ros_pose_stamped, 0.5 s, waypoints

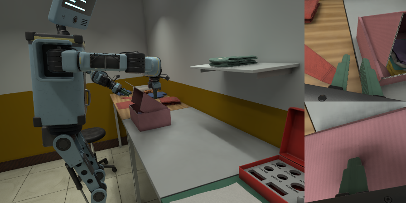R 509 13 186, 4 29 -96, -2 -96 -29, 0. L 366 260 185, 79 -19 -58, -32 -94 -12, 20. Base. Camera 148 -1209 466, 26 94 -24, 95 -29 -10
right_pose: {position: {x: 0.5094, y: 0.0128, z: 0.1857}, orientation: {x: -0.989, y: 0.012, z: -0.016, w: 0.147}}
right_gripper: {position: 0.0000}
left_pose: {position: {x: 0.3658, y: 0.2600, z: 0.1854}, orientation: {x: 0.872, y: -0.173, z: 0.458, w: 0.020}}
left_gripper: {position: 0.0196}
base: {forward: 0.0000, left: 0.0000, turn_left: 0.000}

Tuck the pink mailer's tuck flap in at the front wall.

right_pose: {position: {x: 0.5096, y: 0.0126, z: 0.1853}, orientation: {x: -0.989, y: 0.012, z: -0.016, w: 0.147}}
right_gripper: {position: 0.0021}
left_pose: {position: {x: 0.3693, y: 0.2687, z: 0.2182}, orientation: {x: 0.750, y: -0.421, z: 0.504, w: 0.074}}
left_gripper: {position: 0.0226}
